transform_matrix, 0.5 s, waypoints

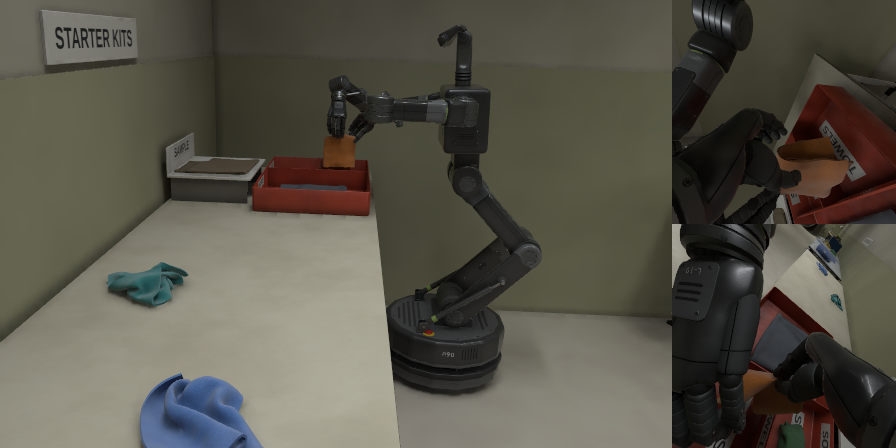R 487 -12 222, 0 0 -100, -5 100 0, 0, tips 12 34 124, 22 47 124, 3 51 127, -13 48 122, -28 49 109. L 425 -53 203, 61 4 -79, -6 100 1, 60, tips 15 -9 124, 21 -84 125, 4 -84 125, -13 -85 122, -27 -87 109. Base. Camera 319 2493 602, 7 -95 -29, -100 -8 4
right matrix: -0.999 -0.050 -0.001 0.487 -0.050 0.999 0.003 -0.012 0.001 0.003 -1.000 0.222; gripper: 0.000; thumb: 0.012 0.034 0.124; index: 0.022 0.047 0.124; middle: 0.003 0.051 0.127; ring: -0.013 0.048 0.122; little: -0.028 0.049 0.109
left matrix: -0.789 -0.062 0.612 0.425 -0.045 0.998 0.043 -0.053 -0.613 0.006 -0.790 0.203; gripper: 0.060; thumb: 0.015 -0.009 0.124; index: 0.021 -0.084 0.125; middle: 0.004 -0.084 0.125; ring: -0.013 -0.085 0.122; little: -0.027 -0.087 0.109
base: 0.000 0.000 0.000

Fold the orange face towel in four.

right matrix: -0.999 -0.046 0.000 0.486 -0.046 0.999 0.003 -0.012 -0.001 0.003 -1.000 0.223; thumb: 0.016 0.044 0.122; index: 0.021 0.042 0.122; middle: 0.005 0.045 0.124
left matrix: -0.788 -0.061 0.613 0.439 -0.046 0.998 0.040 -0.051 -0.615 0.003 -0.789 0.203; middle: 0.004 -0.085 0.125
